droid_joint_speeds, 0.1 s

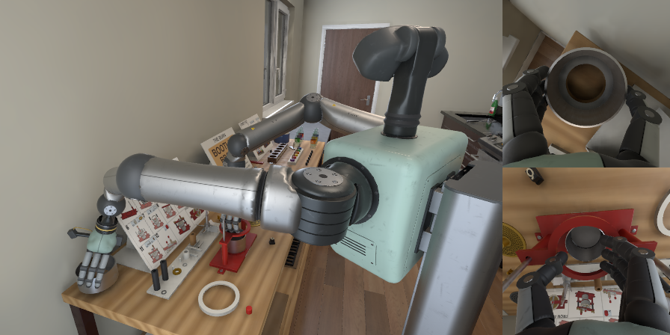R joints 106 -6 -118 79 -63 21 55, 529 75 117, 0 1 -100, -51 86 1, 52, tips 0 -38 145, 23 28 147, 0 31 147, -23 29 147. L joints 95 37 -127 54 -61 3 -99, 683 510 60, 17 30 -94, 87 -50 -1, 111, tips 0 65 145, 23 -61 147, 0 -64 146, -23 -61 147. Torso joints 811. Base. Camera -166 599 676, 71 -61 -36, -65 -76 1

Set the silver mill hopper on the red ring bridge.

[0.00, -0.01, 0.00, -0.01, 0.00, 0.01, 0.00, 0.64, 0.000, 0.025, 0.000, 0.000, 0.000, 0.000, 0.000, 0.000, 0.000, 0.000, 0.000, 0.000, -0.01, 0.00, 0.00, -0.01, 0.01, 0.01, -0.01, 0.25, 0.000, -0.145, 0.002, 0.000, 0.074, 0.008, 0.000, 0.078, 0.010, 0.000, 0.075, 0.008, 0.000, 0.000, 0.000, 0.00]
